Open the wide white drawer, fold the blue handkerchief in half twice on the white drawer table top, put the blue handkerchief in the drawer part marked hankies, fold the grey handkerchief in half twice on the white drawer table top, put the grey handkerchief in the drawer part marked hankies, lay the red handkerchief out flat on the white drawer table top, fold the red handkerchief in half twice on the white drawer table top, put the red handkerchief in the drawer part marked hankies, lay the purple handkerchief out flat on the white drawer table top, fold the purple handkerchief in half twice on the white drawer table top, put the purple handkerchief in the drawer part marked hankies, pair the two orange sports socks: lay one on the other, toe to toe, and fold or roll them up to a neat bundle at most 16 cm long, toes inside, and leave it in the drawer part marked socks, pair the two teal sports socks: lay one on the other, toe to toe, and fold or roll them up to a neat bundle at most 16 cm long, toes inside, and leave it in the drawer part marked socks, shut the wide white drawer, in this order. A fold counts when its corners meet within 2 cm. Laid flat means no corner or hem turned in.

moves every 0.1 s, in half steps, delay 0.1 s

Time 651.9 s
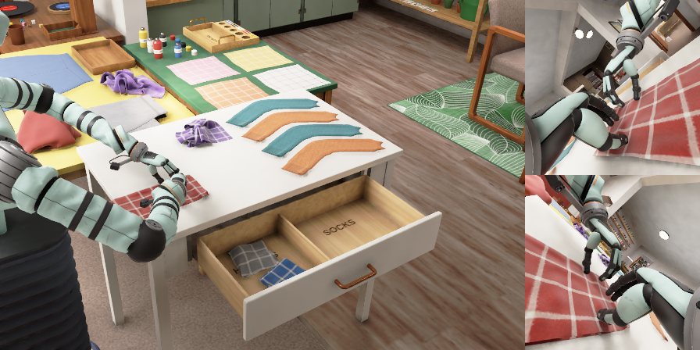C533 R442747597505588547508452588024t512521605i518558606m504558605e437699484 L432747612545588485417548529025t512479605i518443605m503442605e327698653

R496492498t500497500 L497496496
R496480498 L497484496
R496474500t501500500 L497474496500500500500t500502500
R494472499t501502500 L496470496t501497499
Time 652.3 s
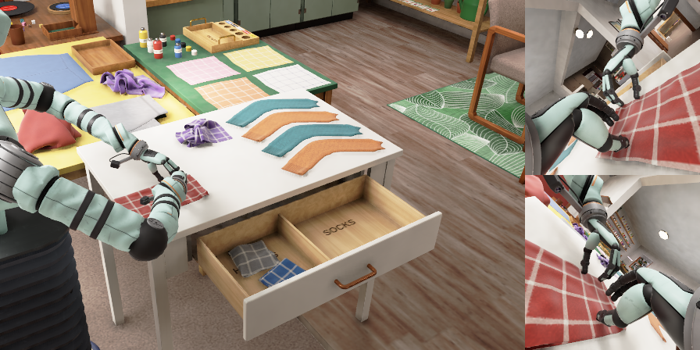C533 R443743597505588547508452588027t512518605i518558606m504558605e438697483 L433744612545588485417547529029t512484605i518443605m503442605e327696654

R492472498 L495470493t501496499
R493474496t500502500 L494476495
R495486497 L496486496
Lt500499500
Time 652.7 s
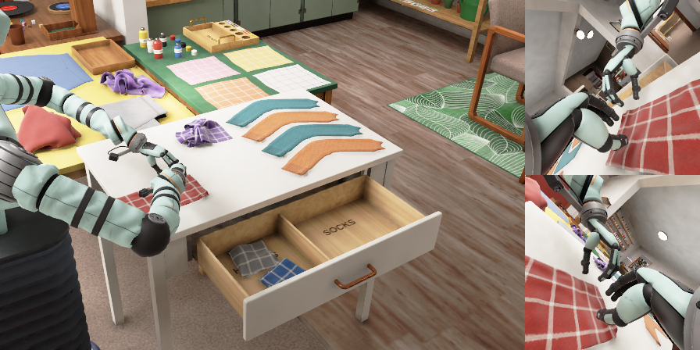C533 R443738597505588547508452588025t513521605i518558606m504558605e439694482 L432738612545588485417547529025t512480605i518443605m503442605e327694655

hold
hold
hold
hold
R468500484504500502500t500495500i500505500m500505500 L476500477499500497500t500505500i500494500m500495500
